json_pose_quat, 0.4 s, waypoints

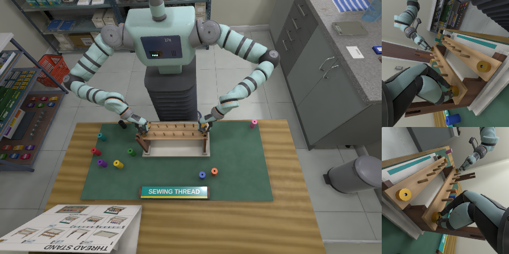R 443 -107 144, 43 -2 -90, 11 99 3, 2, tips 11 29 104, 13 50 106, 5 37 62. L 442 202 144, 42 -3 -91, 0 100 -3, 1, tips 10 -31 103, 13 -51 105, 5 -37 62. Base. Camera 830 178 913, -48 -5 -88, -1 100 -5
{"right": {"position": [0.443, -0.107, 0.144], "rotation": [0.218, 0.058, 0.974, 0.002], "gripper": 0.002, "thumb": [0.011, 0.029, 0.104], "index": [0.013, 0.050, 0.106], "middle": [0.005, 0.037, 0.062]}, "left": {"position": [0.442, 0.202, 0.144], "rotation": [0.215, -0.003, 0.977, -0.017], "gripper": 0.001, "thumb": [0.010, -0.031, 0.103], "index": [0.013, -0.051, 0.105], "middle": [0.005, -0.037, 0.062]}, "base": [0.000, 0.000, 0.000]}

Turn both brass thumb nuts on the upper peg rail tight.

{"right": {"position": [0.446, -0.104, 0.142], "rotation": [0.206, 0.425, 0.879, -0.073], "thumb": [0.015, 0.028, 0.104], "middle": [0.005, 0.036, 0.061]}, "left": {"position": [0.446, 0.204, 0.141], "rotation": [0.195, 0.340, 0.914, -0.101], "gripper": 0.000, "thumb": [0.013, -0.033, 0.103], "index": [0.014, -0.044, 0.103], "middle": [0.005, -0.036, 0.060]}, "base": [0.000, -0.001, 0.000]}
